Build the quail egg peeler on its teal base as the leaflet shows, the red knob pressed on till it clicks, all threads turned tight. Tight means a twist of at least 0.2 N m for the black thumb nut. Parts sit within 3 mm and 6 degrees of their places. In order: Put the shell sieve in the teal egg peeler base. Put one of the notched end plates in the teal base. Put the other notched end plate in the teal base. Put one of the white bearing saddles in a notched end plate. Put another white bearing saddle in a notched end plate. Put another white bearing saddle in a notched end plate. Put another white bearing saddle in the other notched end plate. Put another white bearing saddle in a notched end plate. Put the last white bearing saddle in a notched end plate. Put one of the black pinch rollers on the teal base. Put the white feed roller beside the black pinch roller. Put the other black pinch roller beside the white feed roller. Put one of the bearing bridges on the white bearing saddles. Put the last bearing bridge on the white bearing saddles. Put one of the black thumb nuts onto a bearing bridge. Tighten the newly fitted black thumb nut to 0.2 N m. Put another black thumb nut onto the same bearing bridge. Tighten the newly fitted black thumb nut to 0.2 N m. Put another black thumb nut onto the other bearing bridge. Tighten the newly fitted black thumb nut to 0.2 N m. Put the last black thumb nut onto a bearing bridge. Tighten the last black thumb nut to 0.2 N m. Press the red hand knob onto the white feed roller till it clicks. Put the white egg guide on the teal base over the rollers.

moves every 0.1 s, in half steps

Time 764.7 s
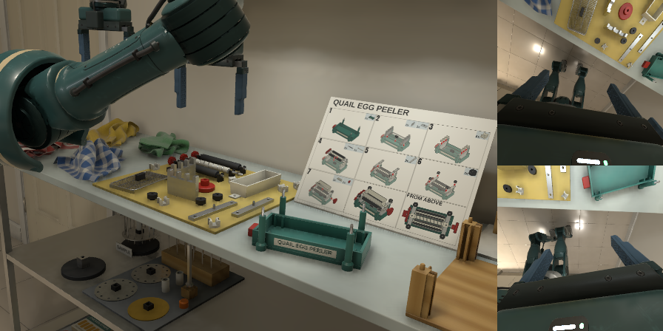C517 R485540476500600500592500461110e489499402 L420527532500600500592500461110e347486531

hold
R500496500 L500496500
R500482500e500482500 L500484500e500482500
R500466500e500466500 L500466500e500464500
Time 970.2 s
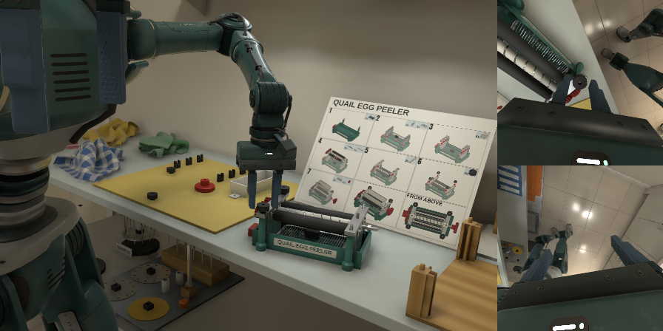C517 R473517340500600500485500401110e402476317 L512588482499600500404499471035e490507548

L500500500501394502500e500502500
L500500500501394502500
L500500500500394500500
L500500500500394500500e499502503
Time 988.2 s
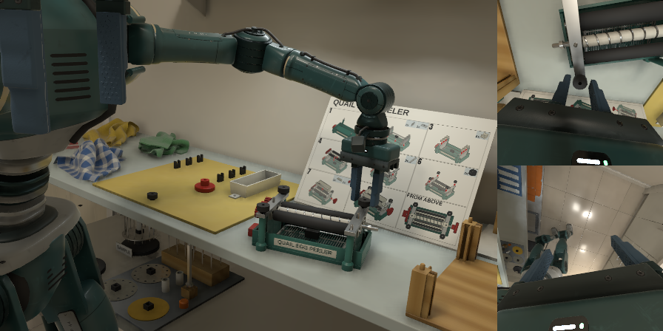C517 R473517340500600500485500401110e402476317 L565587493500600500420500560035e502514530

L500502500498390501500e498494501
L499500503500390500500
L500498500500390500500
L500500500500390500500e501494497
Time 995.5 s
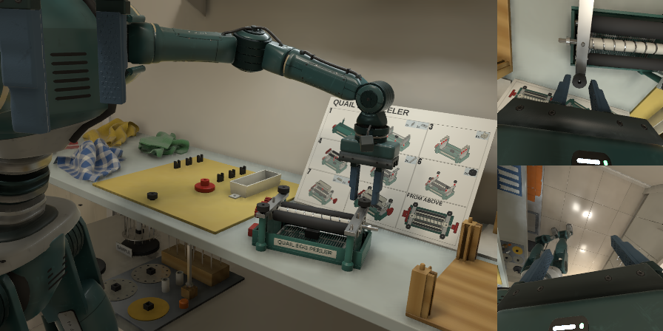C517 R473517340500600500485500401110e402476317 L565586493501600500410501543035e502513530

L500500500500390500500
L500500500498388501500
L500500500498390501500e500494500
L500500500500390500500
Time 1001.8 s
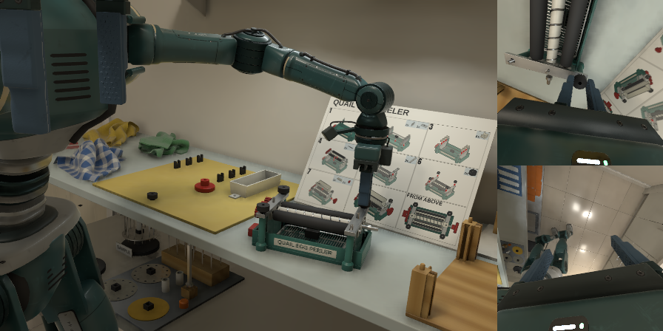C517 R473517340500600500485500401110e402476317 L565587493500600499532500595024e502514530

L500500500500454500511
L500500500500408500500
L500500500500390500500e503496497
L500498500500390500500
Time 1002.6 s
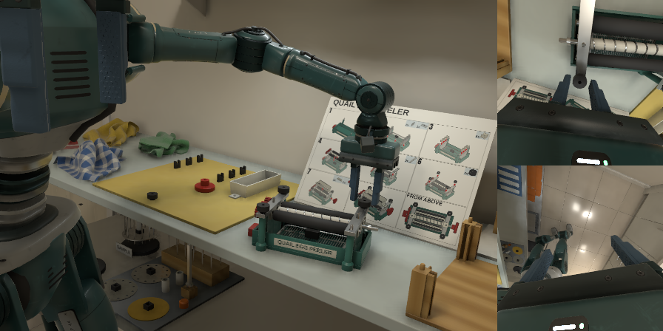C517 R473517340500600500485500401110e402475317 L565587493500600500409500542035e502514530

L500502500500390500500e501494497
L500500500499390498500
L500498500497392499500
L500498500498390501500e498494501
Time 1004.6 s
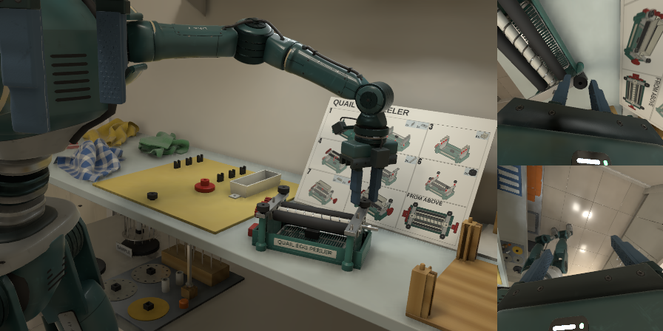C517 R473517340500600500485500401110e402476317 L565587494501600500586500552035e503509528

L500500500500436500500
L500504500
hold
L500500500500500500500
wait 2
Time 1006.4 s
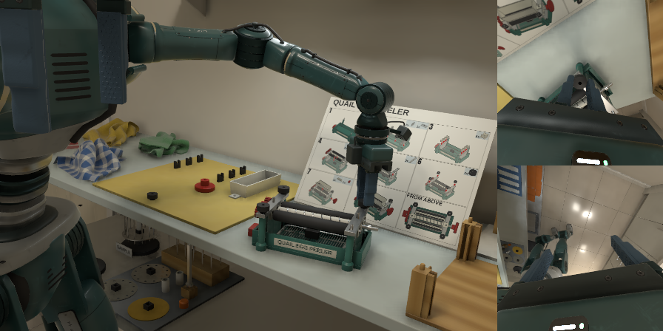C517 R473517340500600500485500401110e402475317 L565587493501600499511499401024e502512529

L496500501503610501500e500500500
L496500501503612501500
L496500501503612501500
L496500501503610501500
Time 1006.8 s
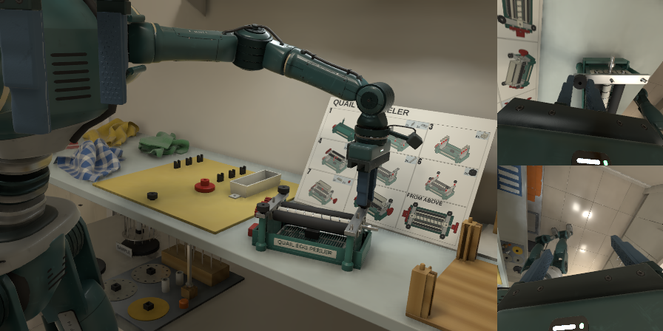C517 R473517340500600500485500401110e402475317 L565587493501600499434500425024e502513530

L497500503504610501500e498498501
L497500503504610499500
L499500503502610499500
L499500503502610499500e499502503
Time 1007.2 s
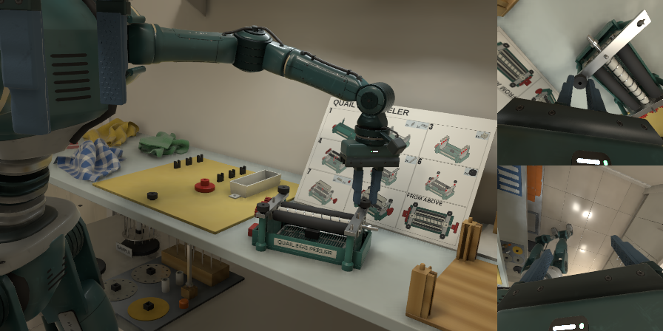C517 R473517340500600500485500401110e402476317 L565587493500600500400500497024e502514530

L499500503502610499500
L499500503502610499500
L499500503502612499500e502498499
L499500503502610499500
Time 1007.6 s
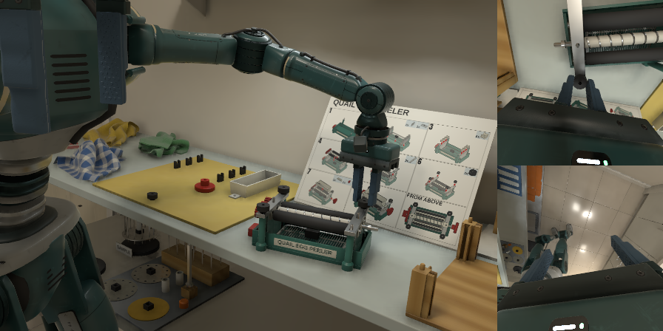C517 R473517340500600500485500401110e402476317 L565587493500600499430501572024e502514530

L499500503502610499500
L501500502502610499500
L501500502502610499500e498500501
L501500502502602499500
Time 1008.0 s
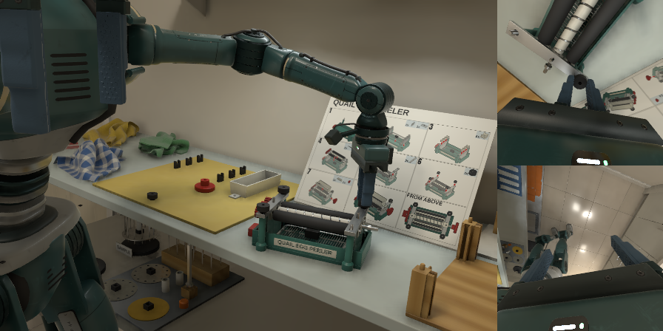C517 R473517340500600500485500401110e402475317 L565587493500600499505501600024e502515530

L500500500502564499500
L500500500502524499500
hold
hold
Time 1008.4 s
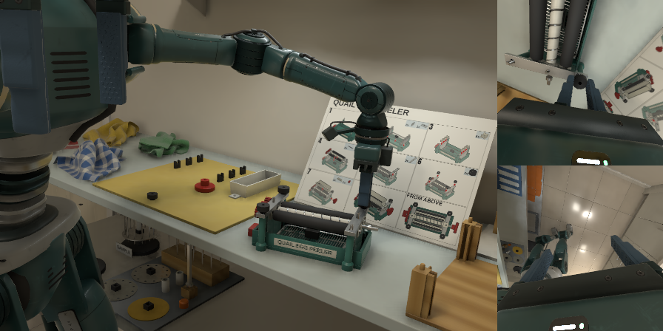C517 R473517340500600500485500401110e402475317 L565587493500600499533501594024e502515530

L500500500502454499511
L500500500502410499500e501492497
L500500500500394500500
L500498500500394500500
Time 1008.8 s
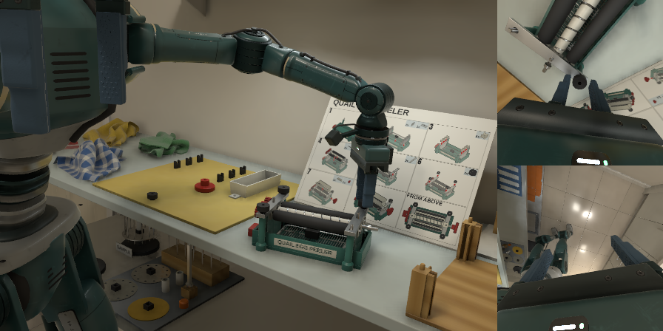C517 R473517340500600500485500401110e402475317 L565587493500600500482500598035e502514530

L501500502500392500500
L500500500500392500500e501492497
L500500500500394500500
L499498498499394498500
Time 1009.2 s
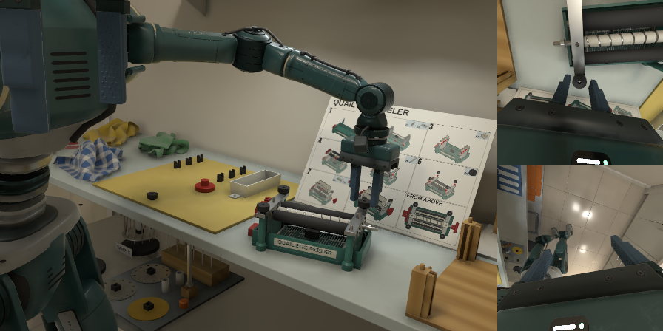C517 R473517340500600500485500401110e402475317 L565587493500600500417500556035e502514530

L500500500500392500500
L501500502498392501500e503494497
L500500500498394501500
L500500500500394500500
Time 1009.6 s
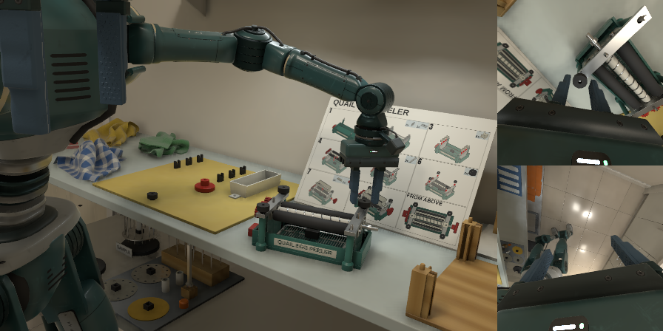C517 R473517340500600500485500401110e402476317 L565587494500600500401500488035e502513530

L500500500500392500500e498498501
L500500500499392498500
L500498500497394499500e501494502
L500500500498394501500
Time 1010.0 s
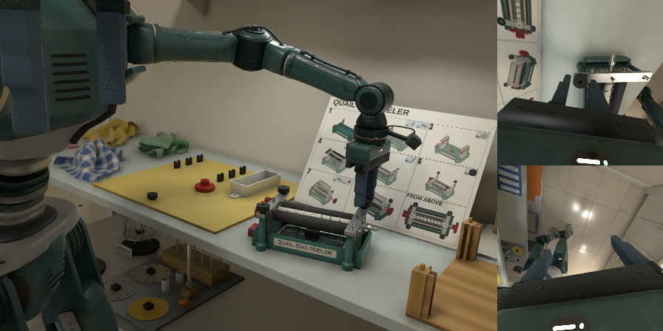C517 R473517340500600500485500401110e402476317 L565587493501600500448500415035e502512530

L500500500498394501500e503492497
L500502500500392500500
L500500500500392500500
L500500500498392501500
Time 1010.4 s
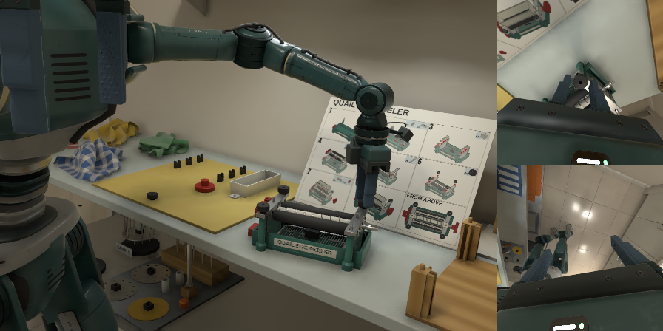C517 R473517340500600500485500401110e402476317 L565587493500600500525500403035e502512529

L500500500498392501500e502494499
L500500500500394500500
L500498500499394498500
Re500502500 L500500500499394498500e500492500
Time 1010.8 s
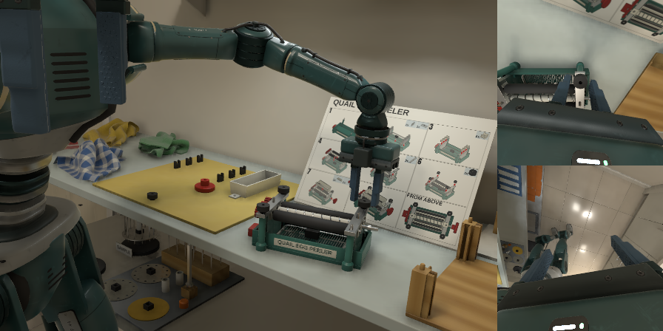C517 R473517340500600500485500401110e402475317 L565587493500600500587500450035e502511529

L500500500498392501500
L500500500498400501500
L500502500500438500500
L500502500500478500500
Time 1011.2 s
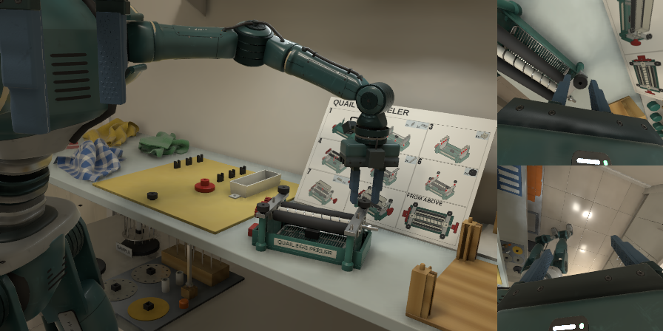C517 R473517340500600500485500401110e402476317 L565587493500600500599500515035e503510529

hold
hold
L500500500500546500465e498496501
L500500500502592499500
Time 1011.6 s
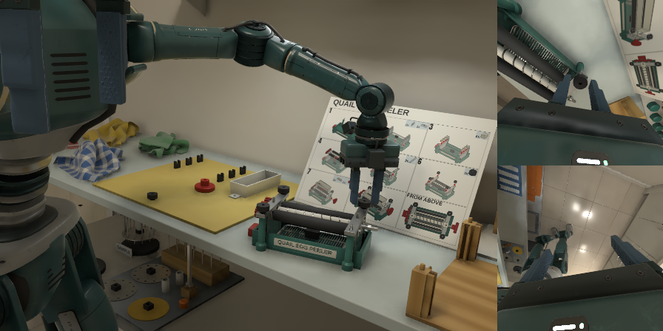C517 R473517340500600500485500401110e402476317 L565587493500600500600500504032e503510529

L500500500502612499500
L497500499501612502500e501506502
L498500501501612502500
L498500501502610499500e503502501
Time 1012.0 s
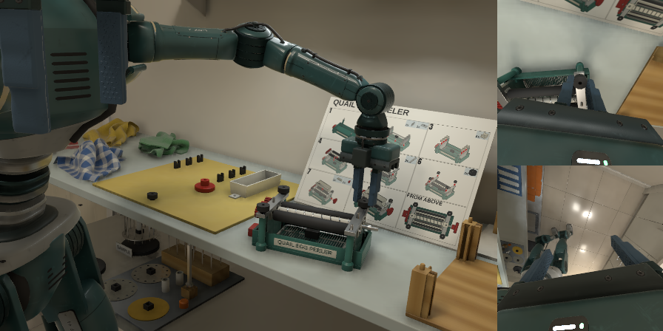C517 R473517340500600500485500401110e402475317 L565587493501600500570499428024e502511529

L498500501502610499500
L498500501503612501500
L498500501503612501500e503502497
L498500501503612501500
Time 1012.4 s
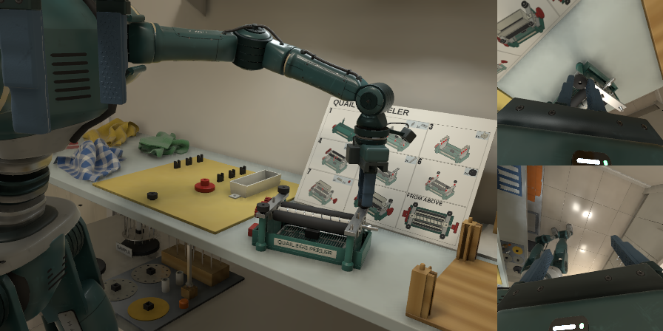C517 R473517340500600500485500401110e402476317 L565587493501600499494499400024e502512529

L498500501503610501500
L498500501503610501500
L498500501504612499500e500496500
L498500501504612499500
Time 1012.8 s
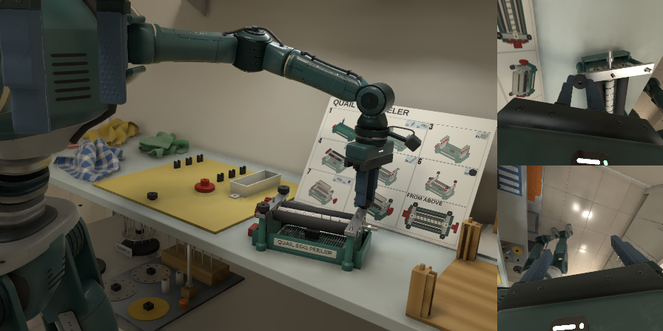C517 R473517340500600500485500401110e402476317 L565587493501600499422500437024e502513529

L498500501502610499500
L499500503502610499500
L499500503502612499500e502500499
L499500503502612499500
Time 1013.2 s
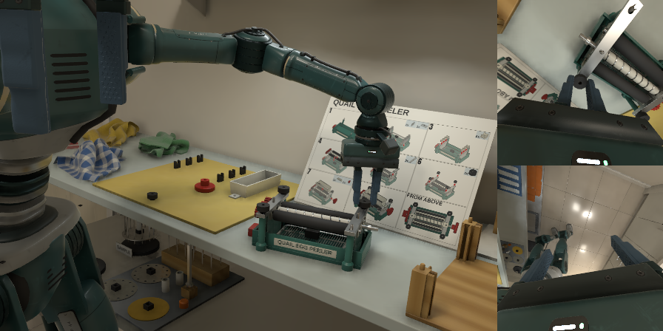C517 R473517340500600500485500401110e402476317 L565587493500600499401501515024e502514530

L499500503502612499500
L499500503502604499500
L498500501502568499500
hold
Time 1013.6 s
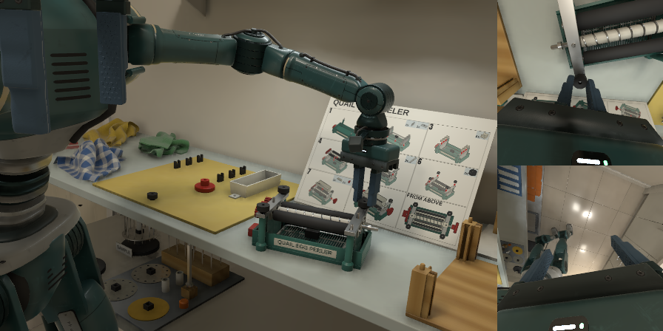C517 R473517340500600500485500401110e402476317 L565587493501600499432501574024e502515530

L498500501
hold
L498500501501504502511
hold
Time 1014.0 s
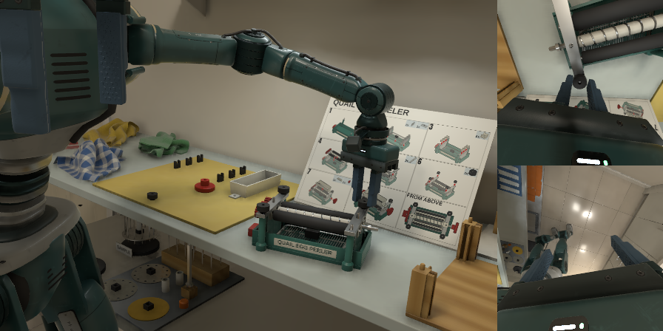C517 R473517340500600500485500401110e402476317 L565588493500600500434500575032e502515530

hold
hold
hold
hold
L497476503500500500504e498480507
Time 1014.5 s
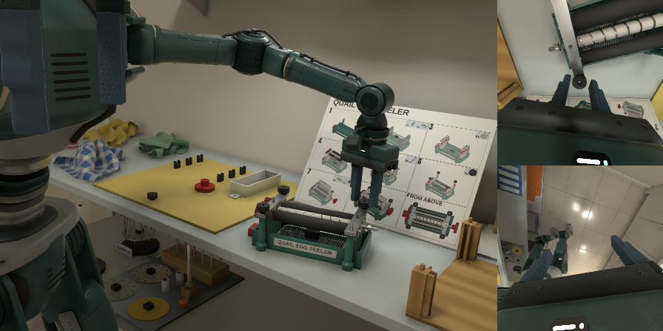C517 R473517340500600500485500401110e402476317 L565587493500600500435500576037e502515530

L488456510500498500500
L462466533498492501500
L432490557495486504500
L417506570495484506500
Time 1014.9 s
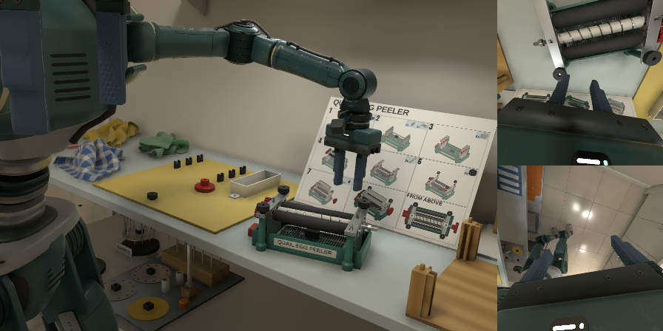C517 R473517340500600500485500401110e402476317 L555582502499600498430501571039e496510541

L414512568495484506500e432496584
L413516565494484506500e429496576
L411516565494484506500
L408514562494482506500
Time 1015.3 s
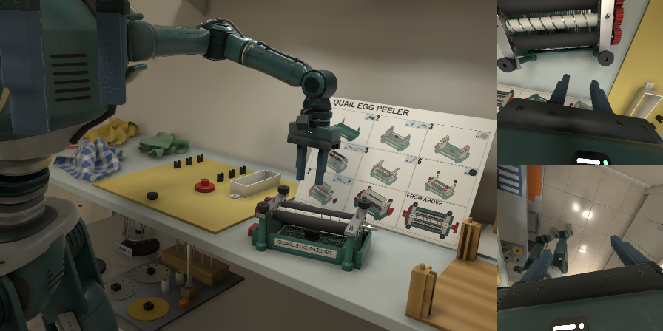C517 R473517340500600500485500401110e402476317 L535585516496600493421501562039e480510558

L407514558494482506500
L406514554494484506500
L403514551494484506500
L401516545495482506500
